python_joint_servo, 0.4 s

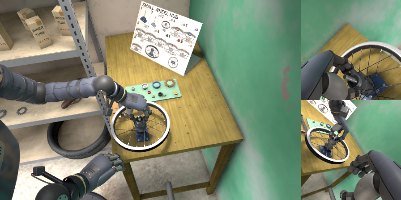R joints 22 28 -61 139 9 -76 32, 348 22 201, 19 17 -97, 70 67 26, 45, tips 15 17 124, 21 77 125, 4 77 125, -12 77 122, -27 80 109. L joints 0 32 -8 117 27 -72 11, 476 264 111, 2 -1 -100, -98 18 -2, 26, tips 17 -25 125, 23 -66 126, 6 -65 126, -10 -43 56, -22 -42 51. Torso joints 778. Base. Camera 475 -289 897, 6 63 -77, 98 -17 -6
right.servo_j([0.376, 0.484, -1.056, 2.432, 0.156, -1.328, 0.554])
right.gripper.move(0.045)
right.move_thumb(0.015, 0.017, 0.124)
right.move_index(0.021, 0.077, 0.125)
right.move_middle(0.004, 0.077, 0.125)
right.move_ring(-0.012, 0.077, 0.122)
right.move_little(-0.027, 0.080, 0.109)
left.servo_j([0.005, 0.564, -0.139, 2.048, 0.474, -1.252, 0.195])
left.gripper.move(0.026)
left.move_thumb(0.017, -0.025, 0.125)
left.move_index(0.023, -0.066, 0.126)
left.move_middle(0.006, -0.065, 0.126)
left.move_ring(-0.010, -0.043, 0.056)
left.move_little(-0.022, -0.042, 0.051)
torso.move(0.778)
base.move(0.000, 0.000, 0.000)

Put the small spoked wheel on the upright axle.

left.servo_j([0.006, 0.565, -0.138, 2.049, 0.475, -1.254, 0.195])
left.gripper.move(0.039)
left.move_thumb(0.016, -0.017, 0.124)
left.move_index(0.024, -0.075, 0.126)
left.move_middle(0.007, -0.075, 0.126)
left.move_ring(-0.010, -0.042, 0.057)
left.move_little(-0.021, -0.041, 0.053)
